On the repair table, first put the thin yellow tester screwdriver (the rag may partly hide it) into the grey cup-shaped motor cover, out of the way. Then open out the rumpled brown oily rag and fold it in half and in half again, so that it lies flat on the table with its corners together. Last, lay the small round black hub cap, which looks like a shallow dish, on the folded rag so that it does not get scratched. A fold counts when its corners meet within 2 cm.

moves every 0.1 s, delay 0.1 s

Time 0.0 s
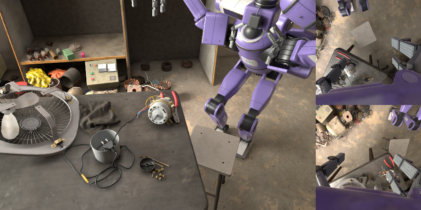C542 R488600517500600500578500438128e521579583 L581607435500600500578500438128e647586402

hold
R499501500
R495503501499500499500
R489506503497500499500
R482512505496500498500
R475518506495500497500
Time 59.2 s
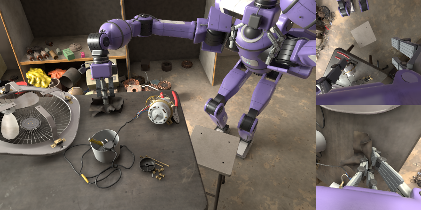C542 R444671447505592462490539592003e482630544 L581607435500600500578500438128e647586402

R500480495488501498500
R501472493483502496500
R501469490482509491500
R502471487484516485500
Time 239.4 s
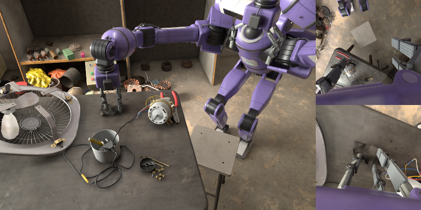C542 R452668439500600500598500518042e485630513 L581607435500600500578500438128e647586402

R499511504
R499509503
R500507502
R500505502
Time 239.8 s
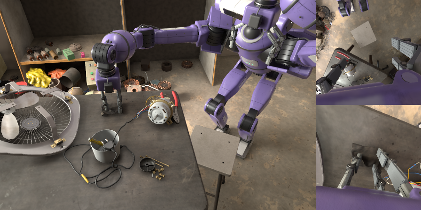C542 R452672441500600500599500517042e484632516 L581607435500600500578500438128e647586402

hold
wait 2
R500504500
hold
hold
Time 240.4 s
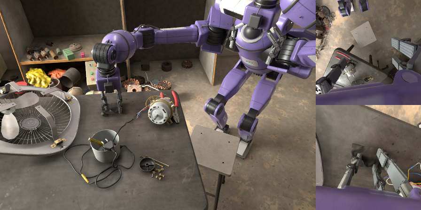C542 R452672441500600499598500517042e484633516 L581607435500600500578500438128e647586402

R500501501
R499496500
R498489500
R496483498500498500505
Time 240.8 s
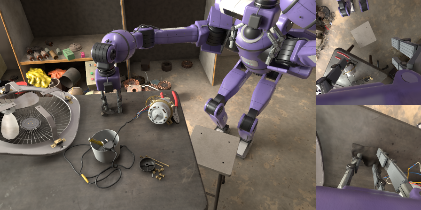C542 R452671441500600500599500517042e484632516 L581607435500600500578500438128e647586402

R490481494500496500500
R484483491500494500500
R479486488500493500500
R477490487500492501500
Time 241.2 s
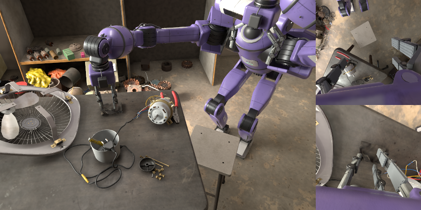C542 R447664438501600500597499524045e486628509 L581607435500600500578500438128e647586402

R482494490500493502500
R488496493500496502500
R494498497500498502500
R498499499
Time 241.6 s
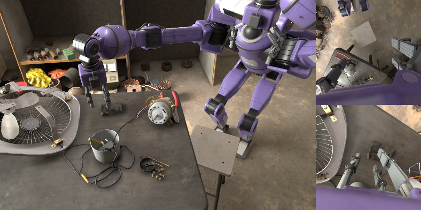C542 R440661434500600500595500532047e492623497 L581607435500600500578500438128e647586402

hold
hold
R502503498500497500496
R504507497500493499500
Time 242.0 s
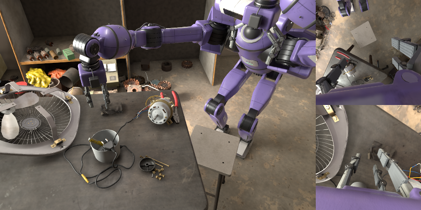C542 R440661434499600500595501533047e492623497 L581607435500600500578500438128e647586402

R506511497500490499500
R507515496500488499500
R505517497501489499500
R503518497501493499500
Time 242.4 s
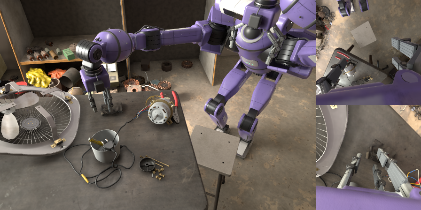C542 R443666433501600500588499547043e491626498 L581607435500600500578500438128e647586402

R502516498501497498500
R501514500
R500509500500500499500
R499506501500500499494
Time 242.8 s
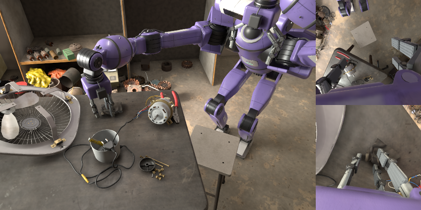C542 R443673432503600502586497551043e491629497 L581607435500600500578500438128e647586402

R500505500
R501504501
R501504501500500500500
hold
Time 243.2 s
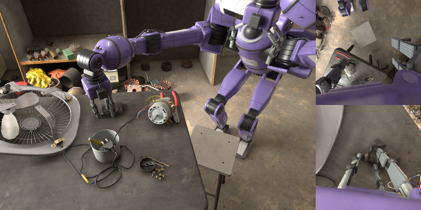C542 R444673432503600502586496551039e491630496 L581607435500600500578500438128e647586402

R500504500500500500494
R500504501
R500504501
R500504501499500499493
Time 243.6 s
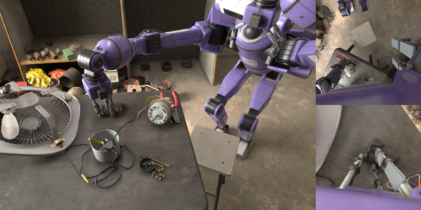C542 R444673433504600503586495551031e491630497 L581607435500600500578500438128e647586402

hold
R500504500
R500504500500500500500
R500504501500500500494
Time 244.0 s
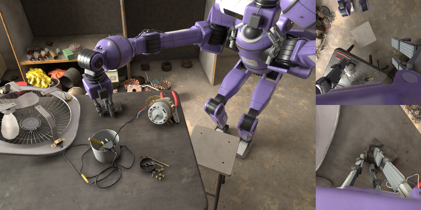C542 R445673433505600503586495551024e491630498 L581607435500600500578500438128e647586402

hold
R500504501
R500504500500500499500
R500504501500500499494
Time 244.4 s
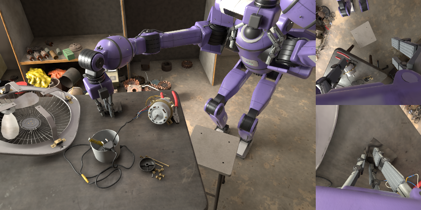C542 R446673434505600503586494551018e491630498 L581607435500600500578500438128e647586402

R501504501500500499500
hold
R500504501500500499500
R501504501
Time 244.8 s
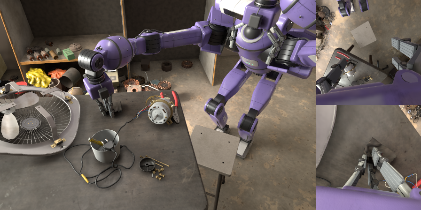C542 R446673434506600504586493551012e491630498 L581607435500600500578500438128e647586402

R501504501500500499500
hold
R499503500
hold
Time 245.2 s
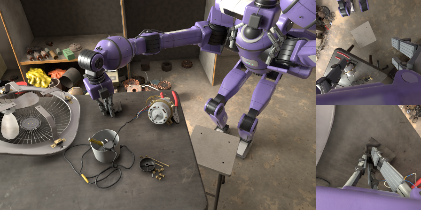C542 R446673434507600504586492551011e491630498 L581607435500600500578500438128e647586402

hold
R499503500499500502506e496500509
R499503500497500504500e492501520
R500502501495500507500
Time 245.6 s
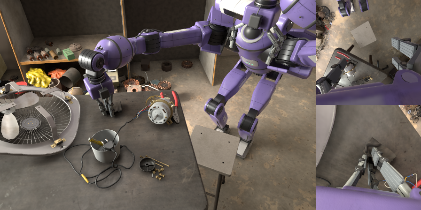C542 R446673434505600504586494551011e490630499 L581607435500600500578500438128e647586402

R500501501494500509500
R500501500495500508500
R500501500496500505510
R499501500
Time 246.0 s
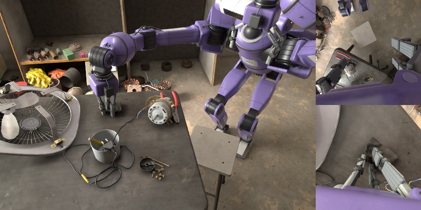C542 R447673434493600497585508552019e486631509 L581607435500600500578500438128e647586402

R498501499
R497500498499501500500
R497500499499501500510
R497499499500500499500
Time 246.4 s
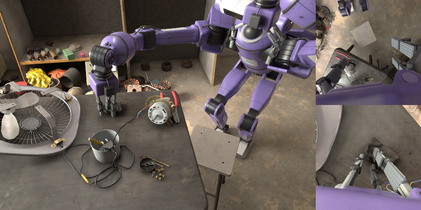C542 R446672434492600495586510551029e486631511 L581607435500600500578500438128e647586402

R498498499501500498500
R498496499501500498500
R498496499501500498503
R499495499501500498500
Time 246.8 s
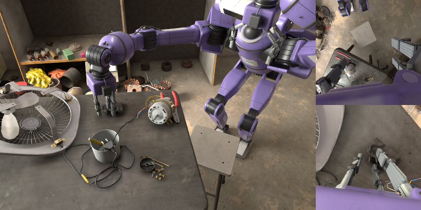C542 R445671433495600496586507551040e486631508 L581607435500600500578500438128e647586402

R499492499501500499500
R500487499502497498500
R501484500502493498512
R501484500502486498500
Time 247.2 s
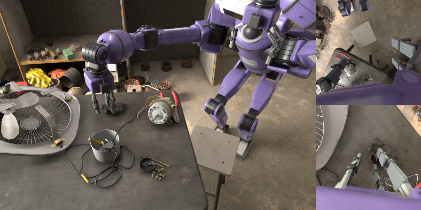C542 R445667433498600498584502554043e488628504 L581607435500600500578500438128e647586402

R502486500502478498500
R503489500501469499500
R504492500500462500500
R504494501500460500500
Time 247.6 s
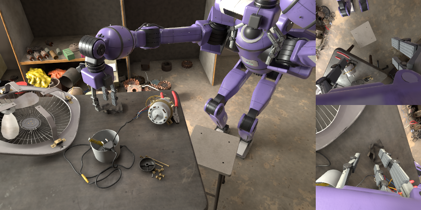C542 R446661433500600500558500582053e490624500 L581607435500600500578500438128e647586402

R504494501500459500500
R504494500500459500500
R504494500500460500500e500494503
R504495501500463500500
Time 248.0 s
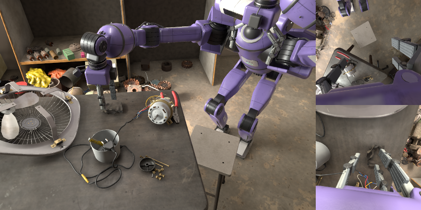C542 R448658433500600500500500600053e490623501 L581607435500600500578500438128e647586402

R503495501500468500500
R502497500500477500500
R501498500500486500500
R501499500500493500500
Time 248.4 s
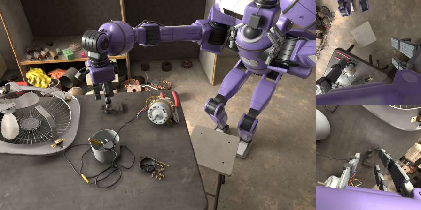C542 R449657433500600500459500591053e490622502 L581607435500600500578500438128e647586402

hold
R500500500
hold
R500499500500500500515
R503495496498496502500
R507489490496492504500
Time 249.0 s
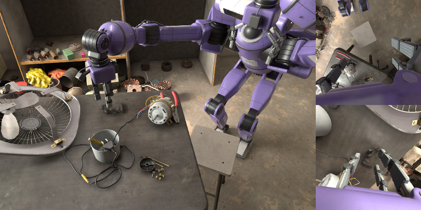C542 R449656434500600500455500589053e490622502 L581607435500600500578500438128e647586402

R512480482494487505500
R517471473492483507500
R524466465493481507500
R528466460494482507500
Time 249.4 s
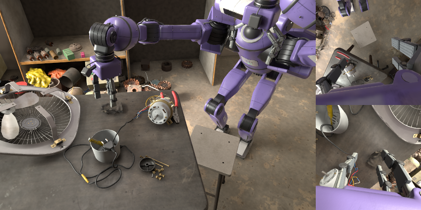C542 R454648426493599491439503579068e490619503 L581607435500600500578500438128e647586402

R530473456496483506500e518482473
R532482454497484506500
R533493453497485506500
R533504453497486505500
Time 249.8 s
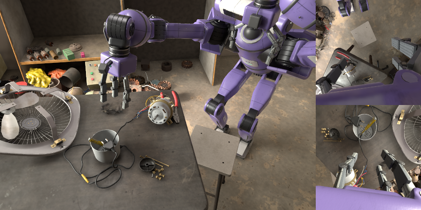C542 R467636407487597482420501560068e498613491 L581607435500600500578500438128e646587402

R530515456497488504500
R528522459497490503500
R525528463496493501500
R524530466496494500500
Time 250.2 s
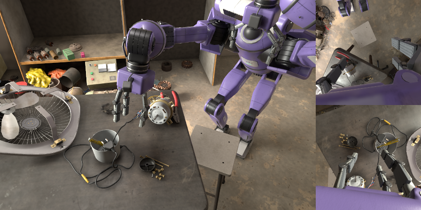C542 R480641388485596475410498544068e506615479 L581607435500600500578500438128e646587402

R521530470497495500500
R518526474497496500500e510512487
R513519481e508507493
R508511488498499500500
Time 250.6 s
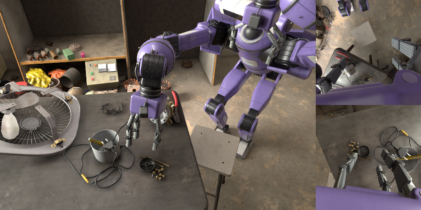C542 R490654374487595470407499537068e511622472 L581607435500600500578500438128e646586402

R504506495499499500500
hold
hold
hold
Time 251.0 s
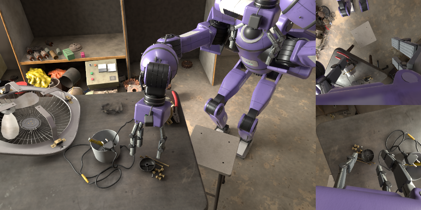C542 R492657371487594468407500536068e512623471 L581607435500600500578500438128e647586402

hold
R499503499
R499507497
R499512496501500500500
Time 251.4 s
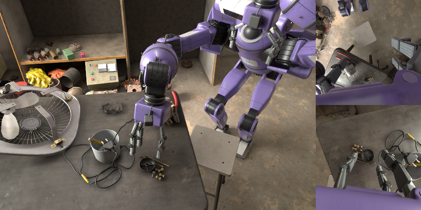C542 R492657371488594468407500536068e512623471 L581607435500600500578500438128e647586402

R498517495
R498519494
R498519493501500500500
R498515494
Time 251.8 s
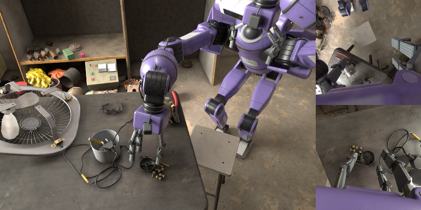C542 R491664369488594469407500536068e514626469 L581607435500600500578500438128e647586402

R499511496500500500500
R498507498
R499505499
R500502499
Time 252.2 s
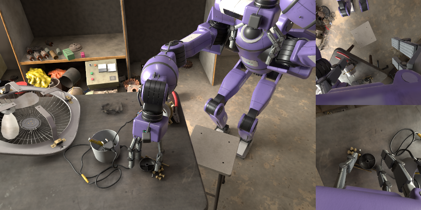C542 R490669367488595470407500536068e516628466 L581607435500600500578500438128e647586402

hold
hold
R500500500500500500475
hold
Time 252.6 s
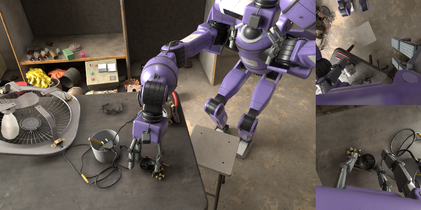C542 R490670367488595470407500536068e516628466 L581607435500600500578500438128e647586402

hold
hold
hold
hold
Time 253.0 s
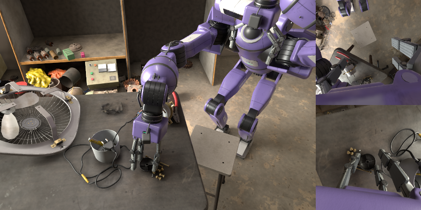C542 R490670367488595470407500536050e516628466 L581607435500600500578500438128e647586402

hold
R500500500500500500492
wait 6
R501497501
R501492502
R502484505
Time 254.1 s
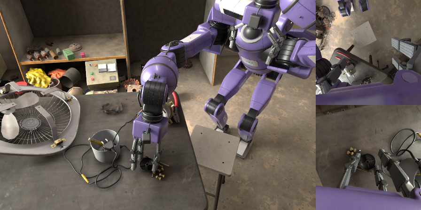C542 R490670367488595470407500536050e516628466 L581607435500600500578500438128e647586402

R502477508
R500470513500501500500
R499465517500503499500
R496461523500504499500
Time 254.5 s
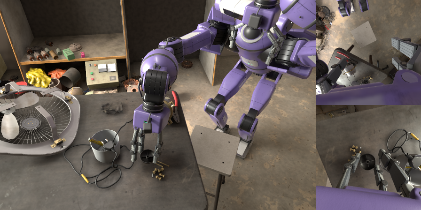C542 R491660371487594470407499537052e513624469 L581607435500600500578500438128e647586402

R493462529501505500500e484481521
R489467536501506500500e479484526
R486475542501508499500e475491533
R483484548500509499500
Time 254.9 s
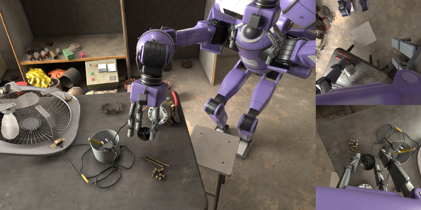C542 R488644383485594471410499544052e505617479 L581607435500600500578500438128e647586402

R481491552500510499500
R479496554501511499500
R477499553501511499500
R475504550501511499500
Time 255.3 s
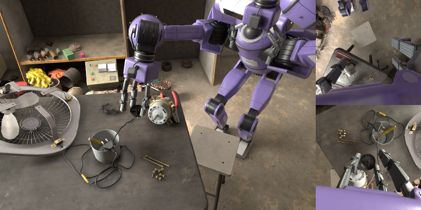C542 R480639405481594472418500557050e493618497 L581607435500600500578500438128e647586402

R473509546501511499500e485502540
R471515542502511500500
R470518539501511500500
R472522534501511500500
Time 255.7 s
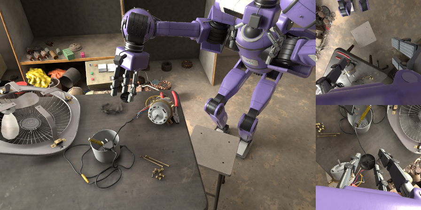C542 R469642425477594476428500570050e486619515 L581607435500600500578500438128e647585402

R474522527500510500500
R477522520500507500500
R480522514500506500500
R483522510500505500500
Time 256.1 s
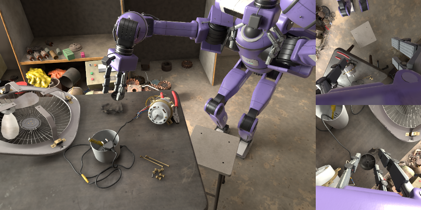C542 R457651437474594480439500579050e483624527 L581607435500600500578500438128e647586402

R486519507500504500500
R489513505500503500500
R493508503500502500500
hold
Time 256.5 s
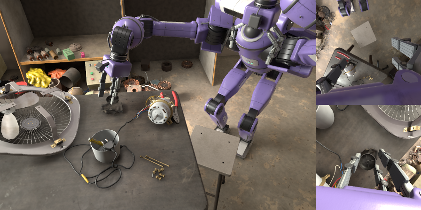C542 R451659440473595482444500583050e482627531 L581607435500600500578500438128e647586402

R499501500
R500500500
hold
hold
R500502500
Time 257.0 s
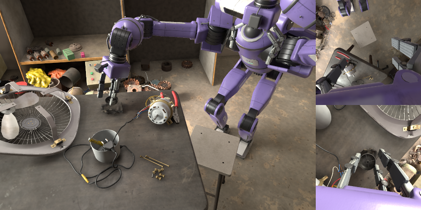C542 R450660441473595482444500583050e482627531 L581607435500600500578500438128e647586402

R500504500
R500508500
R500511500
R500512500
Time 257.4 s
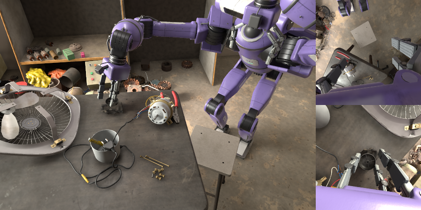C542 R450663441473595482444500583050e482628531 L581607435500600500578500438128e647586402

R500512500
R501509500
R501506500
R500503500
